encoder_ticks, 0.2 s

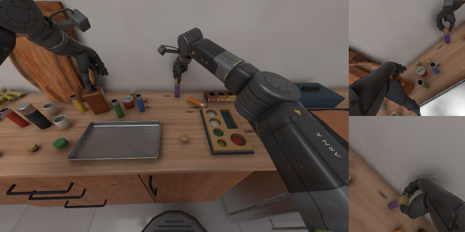R joints 106 1 -81 36 -107 68 -155, 727 -17 111, 0 0 -100, 98 21 0, 23, tips 16 27 124, 24 66 125, 6 64 125, -10 43 56, -22 42 51. L joints 107 53 -62 101 75 -98 42, 527 273 214, 0 0 -100, -100 0 0, 96, tips 15 12 123, 21 -106 124, 4 -106 125, -13 -107 122, -28 -104 102. Torso joints 206. Base. Head 0 37. Camera 146 2 411, 71 0 -71, 0 -100 0
3249,2063,1124,2459,830,2816,279,23,16,27,124,24,66,125,6,64,125,-10,43,56,-22,42,51,3261,2652,1344,3192,2899,934,2529,96,15,12,123,21,-106,124,4,-106,125,-13,-107,122,-28,-104,102,206,0,0,2048,2048,2472

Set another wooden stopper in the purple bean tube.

3250,2063,1124,2459,831,2818,279,25,16,27,124,24,68,125,6,66,125,-10,43,56,-21,41,51,3262,2652,1345,3192,2900,933,2530,96,15,12,123,21,-106,124,4,-106,125,-13,-107,122,-28,-104,102,206,0,0,2048,2048,2472
